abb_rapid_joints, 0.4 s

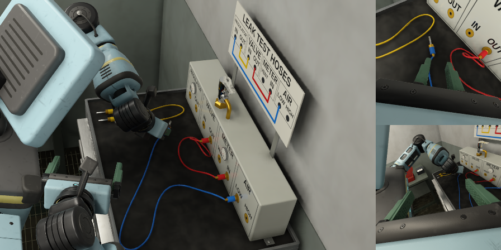R joints 84 36 9 144 -69 89 31, 269 -153 344, 28 91 -29, 95 -31 -5, 110. L joints 133 30 -116 117 -116 92 125, 526 206 69, 54 42 -72, 62 -78 1, 31. Torso joints 449. Camera 203 -826 1072, 27 69 -67, 95 -29 9
T_ROB_R: MoveAbsJ [84.4,36.0,9.4,143.8,-68.7,89.2,30.6], vmax, fine, tool0;
T_ROB_R: g_MoveTo 110.0;
T_ROB_L: MoveAbsJ [133.4,30.3,-116.1,116.7,-116.5,92.5,125.1], vmax, fine, tool0;
T_ROB_L: g_MoveTo 31.4;
Set_torso [448.5];

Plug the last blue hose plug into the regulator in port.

T_ROB_L: MoveAbsJ [132.4,32.5,-117.7,118.0,-117.5,93.4,128.0], vmax, fine, tool0;
